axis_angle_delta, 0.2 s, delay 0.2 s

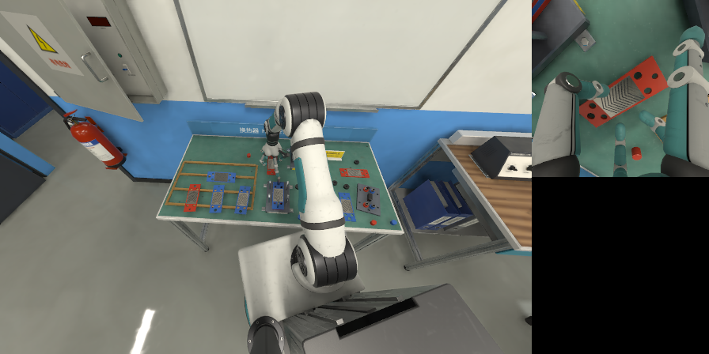R 656 -52 30, 0 -1 -100, 32 95 -1, 60, tips 0 -38 140, 109 -35 133, 22 31 140, -23 31 140, -113 -37 129. Base. Camera 13 167 828, 56 -16 -82, -27 -96 0

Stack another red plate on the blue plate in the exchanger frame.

position: 0.0 0.1 -2.1; rotation: 0.42 -0.91 0.00 0.5; gripper: 6.0; thumb: 0.0 0.0 0.0; index: 0.4 -0.1 -0.4; middle: 0.0 0.0 -0.1; ring: 0.0 0.0 -0.1; little: 0.0 0.0 0.0
base: 0.0 0.0 0.0
